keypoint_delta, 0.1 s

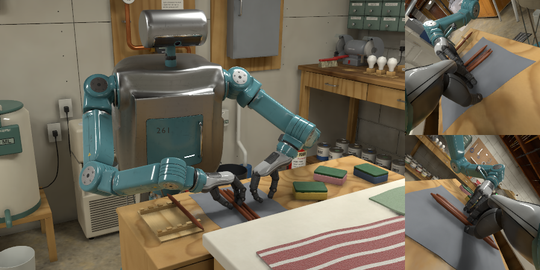R 84 541 1081, 43 89 17, 82 -47 33, 8, tips 15 35 124, 21 58 125, 4 59 125. L 181 545 1135, 0 100 -1, 90 1 43, 26, tips 15 -27 124, 21 -69 126, 4 -67 125. Base. Camera 560, 0 30 95, 100 1 0

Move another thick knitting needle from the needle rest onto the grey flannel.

R501499501497503498504499501t500499500i500503500m500503500 L500503500506500503498500500t500501500i500501500m500500500 B500500500
